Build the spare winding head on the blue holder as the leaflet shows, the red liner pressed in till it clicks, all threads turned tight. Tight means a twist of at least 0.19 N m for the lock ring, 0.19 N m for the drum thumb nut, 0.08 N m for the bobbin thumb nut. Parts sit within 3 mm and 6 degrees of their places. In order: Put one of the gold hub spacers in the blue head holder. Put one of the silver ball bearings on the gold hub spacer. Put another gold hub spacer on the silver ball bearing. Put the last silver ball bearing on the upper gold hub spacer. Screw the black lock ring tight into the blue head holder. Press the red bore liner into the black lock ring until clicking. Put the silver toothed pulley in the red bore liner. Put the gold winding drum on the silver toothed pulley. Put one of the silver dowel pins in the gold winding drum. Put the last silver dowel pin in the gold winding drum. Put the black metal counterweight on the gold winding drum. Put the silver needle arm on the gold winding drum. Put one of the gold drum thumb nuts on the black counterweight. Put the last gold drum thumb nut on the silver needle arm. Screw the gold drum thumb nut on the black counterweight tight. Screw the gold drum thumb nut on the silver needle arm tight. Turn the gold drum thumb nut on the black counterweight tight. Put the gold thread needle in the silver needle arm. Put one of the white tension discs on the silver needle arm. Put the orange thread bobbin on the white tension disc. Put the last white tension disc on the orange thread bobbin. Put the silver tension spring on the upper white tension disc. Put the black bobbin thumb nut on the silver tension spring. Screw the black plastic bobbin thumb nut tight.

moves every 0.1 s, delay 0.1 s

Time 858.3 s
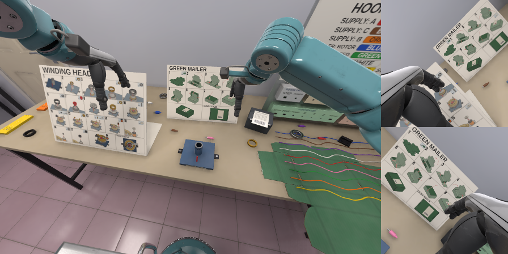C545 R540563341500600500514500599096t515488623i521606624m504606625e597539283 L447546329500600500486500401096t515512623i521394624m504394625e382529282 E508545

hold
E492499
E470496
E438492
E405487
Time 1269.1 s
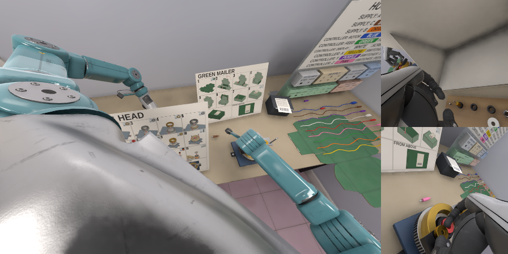C558 R569640308500600500593501536010t517529607i518564608m507545564e578589235 L451639352500600500426500567012t517472607i518434607m506456574e406545328 E539558

R499501500500510499500m500500502
R499501500500486500500t500497500i500502500e513498493
R500500501500464500500t500497500i500503500
R501500501500451500500t500497500i500504500
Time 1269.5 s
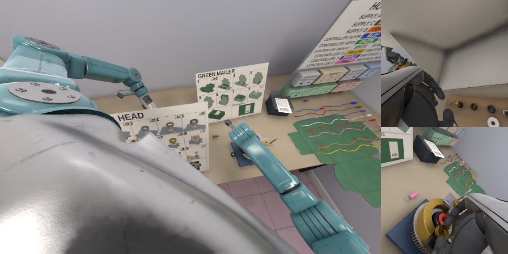C558 R569641308500600500594500534013t517527607i518566608m507545566e580588233 L451639352500600500426500567012t517472607i518434607m506456574e407545328 E539558

R501500501500445500500t500498500i499503500m500500501e547486472
R501500500500443501500m500499504
R501499501500442501500m500499505e541473480
R500499501500443501500m500500505
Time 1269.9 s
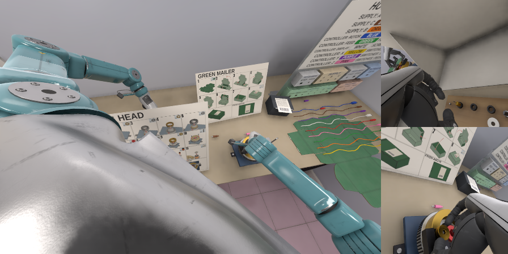C558 R569641308501600499542501591017t517525607i517569608m507544568e598580223 L451639352500600500426500567012t517472607i518434607m506456574e406545328 E539558

R500499501501449501500m500500505
R501499501501456502500e520466508
R501499502500461501500t500503500i500497500
R502498503500465501500t501505500i501495500
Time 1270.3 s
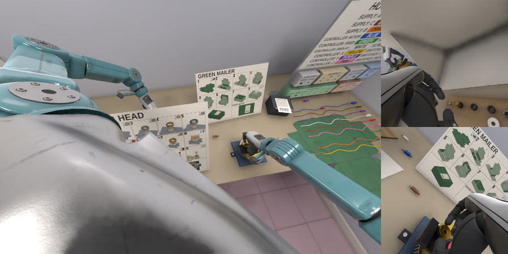C558 R569641308501600499473501596017t517525607i517569608m507544574e607567226 L451639352500600500426500567012t517472607i518434607m506456574e406545328 E539558

R501498503500468501500
R502498502501470500500i501495500
R500499501501470500500t500502500i499500500
R500500501500470500500t499499499i500498499
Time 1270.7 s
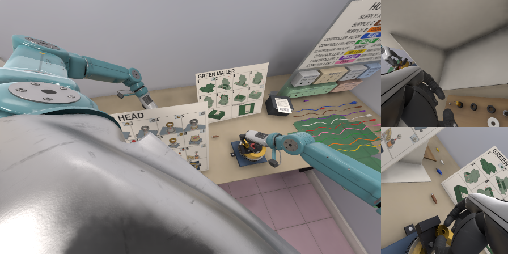C558 R569641309501600500433500574010t518529607i518565608m507544574e605564231 L451639352500600500426500567012t517472607i518434607m506456574e406545328 E539558

R499501500500475501500t499500499i500496498m500500498
R499500500500486500500t500501498i501495498m500500497
Rt500502499
R500500500500499500500t501503499i501495499m500500497
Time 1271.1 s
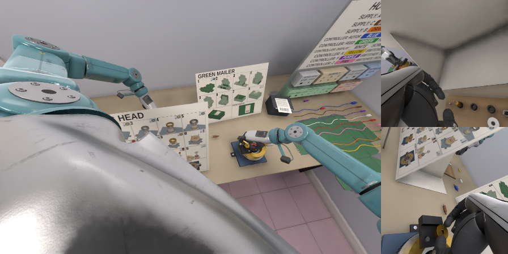C558 R569641309500600500414500552010t517529606i518564607m507544572e602566234 L451639352500600500426500567012t517472607i518434607m506456574e406545327 E539558

Rt500504498m500500497
Rt500505498i501493498m500500497
R500501500500501500500i501493497m500500497
R500501500500510499500
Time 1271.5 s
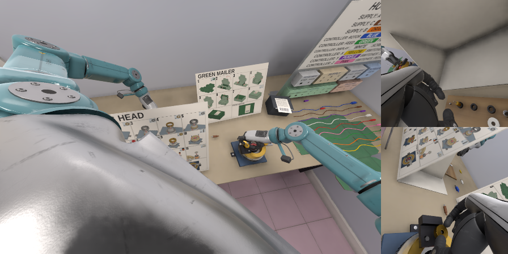C558 R569640309500600500414500552010t518529607i518563608m507544568e601566235 L451639352500600500426500567012t517472607i518434607m506456574e406545328 E539558

R501501499500520499500t500507497i501492496m500500497
R501501499500527500500e514489490
R501501499500529500500
R500501499500529501500t501508496i502490496m500501498e509492493
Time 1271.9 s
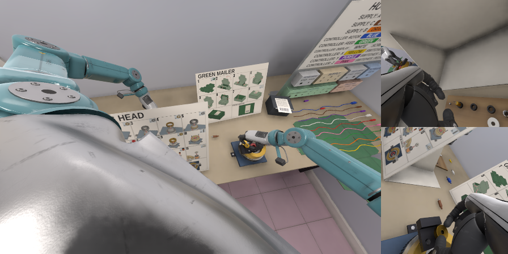C558 R569640309501600500433501574010t517529607i518564608m507544565e606562231 L451639352500600500426500567012t517472607i518434607m506456574e406545328 E539558

R500501499500529501500
R499501498500532501500
R499501499500536500500
R499501499500539500500
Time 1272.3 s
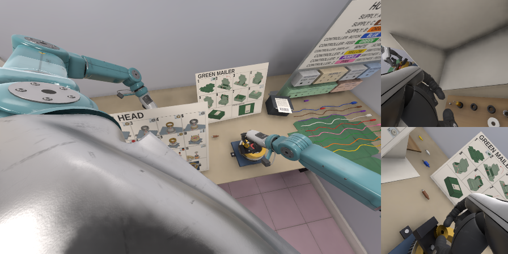C558 R569640309500600499472501596010t516529607i518564608m507545564e607566226 L451639352500600500426500567012t517472607i518434607m506456574e406545327 E539558

R499501499501545500500
R499501499501552500500
R499501499500557500500e466531512
R498501500500558499500
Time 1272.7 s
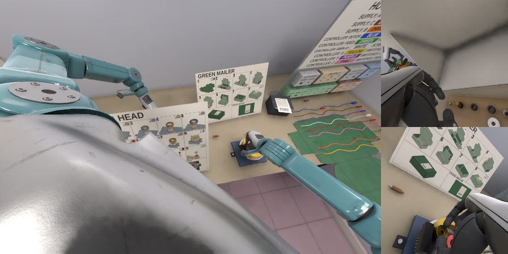C558 R569640309499600500538500592010t517529607i518564608m507545564e597580226 L451639352500600500426500567012t517472607i518434607m506456574e406545328 E539558

R498501500500558499500
R498501500500556500500t502507497i501492497m500500499e452514529
R498501500499547500500t501503499i500497499
R498501500499534499500t500499500i500501500m500500501
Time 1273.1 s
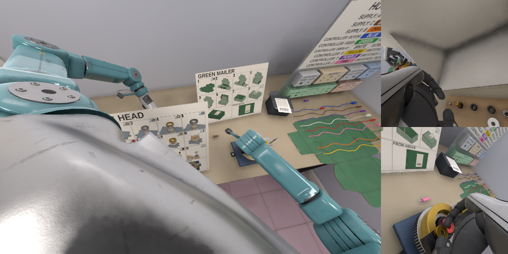C558 R569641309499600500593500536010t516529607i518563608m507545563e579587236 L451639352500600500426500567012t517472607i518434607m506456574e407545328 E539558

R498501500499509499500t500498500m500500501
R499501500500485500500t500497500i500502500
R501501500500464500500t500497500i500502500e533495482
R501500501500451500500t500496500i500504500
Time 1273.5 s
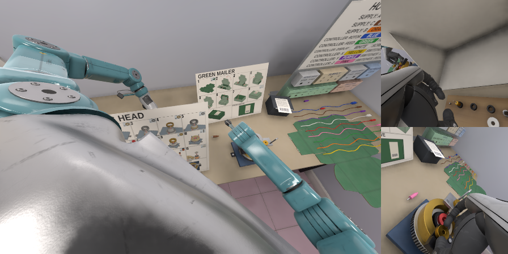C558 R569641308500600500594500534013t516527607i518565608m507545564e582586234 L451640352500600500426500567012t517472607i518434607m506456574e407545328 E539558

R501500501499444500500t500498500i500504500
R500500500500443500500m500499505e543478475
R500500500500443501500i499501500m500500506
R500499500500443501500t501500500m500500506
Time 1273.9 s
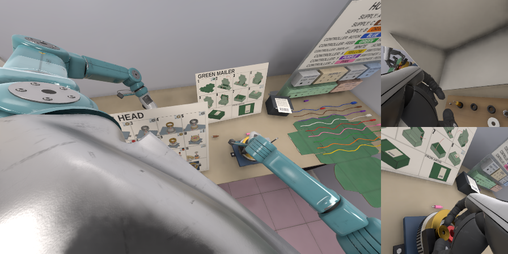C558 R569641309501600500542500591017t516525607i518569608m507544566e599578225 L451639352500600500426500567012t517472607i518434607m506456574e407545328 E539558

R501499501500450501500i499500499m499500505
R501499501500457501500m499499504
R501499502500461501500t501503500i501497500m500499504
R502499502500466501500t501505499i501495500
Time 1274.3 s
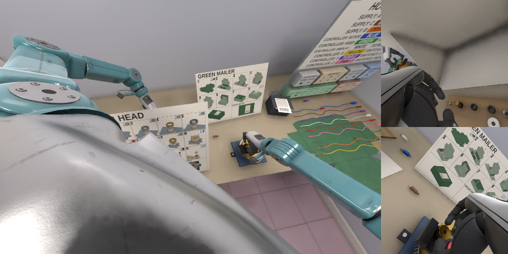C558 R568641308501600499473501596017t517524607i517569607m506544573e607565227 L451640352500600500426500567012t517472607i518434607m506456574e407545328 E539558

R502498503500471501500
R502499503500473500500t500503500i500495500
R500499502500472500500i499500500
R499500500500472500500
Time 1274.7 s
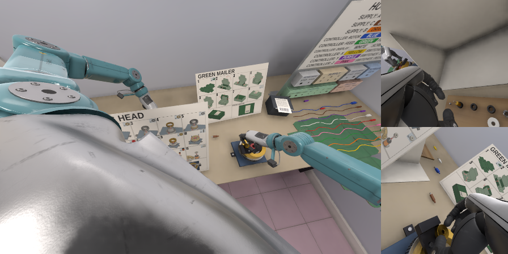C558 R569641309501600500436501577010t518529606i518564608m507543575e606562232 L451640352500600500426500567012t517472607i518434607m506456574e407545328 E539558

R499500500500473501500t500500499i501497499m500500499
R500500500500490500500i501496498m500500497
R500501500500511500500t500501498i501494498
R501500500500525500500t500503499m500500497
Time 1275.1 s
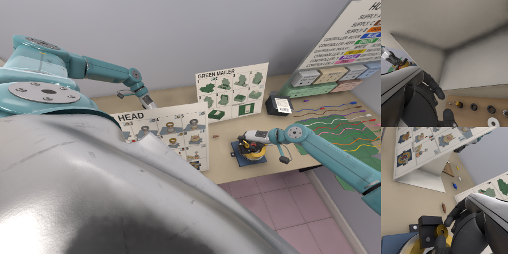C558 R569641309500600500420500560010t517528606i518564607m507543573e604564233 L451640352500600500426500567012t517472607i518434607m506456574e407545327 E539558

R501500499500529500500m500500497e512490491
R500501499500529500500t501504498m500500497e509494491
R499501498500529500500t501504498i501495499m500500497
R499501498500531500500t501505498i501494498m500500497
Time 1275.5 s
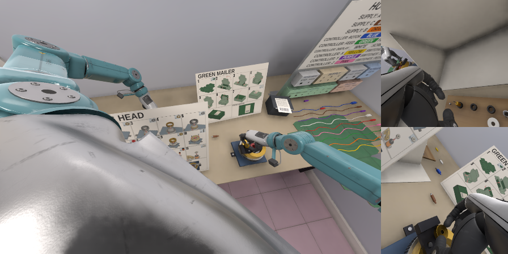C558 R569641309501600499450501587009t517529607i518564607m507543569e607561229 L451639352500600500426500567012t517472607i518434607m506456574e406545328 E539558

R498501499500534500500
R499501499501537500500t501506497i501493497m500501498
R499501499501544500500
R499501499500552500500t501507497i501492497m500501498
